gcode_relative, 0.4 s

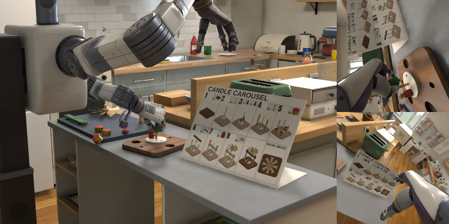R 410 -395 436, 0 0 -100, 100 0 0, 96, tips 15 -12 123, 21 106 124, 4 106 125, -13 107 122, -28 104 102. L 474 -13 93, 54 50 -68, -66 75 3, 12, tips 15 -27 124, 15 -63 125, 7 -46 63, -10 -42 56, -22 -42 51. Base. Camera -543 -1424 563, 59 78 -23, 80 -60 0

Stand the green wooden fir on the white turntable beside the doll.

T2 G91 G1 X9.9 Y-1.8 Z-21.4 A0.1 B0.2 C0.3 S0.0
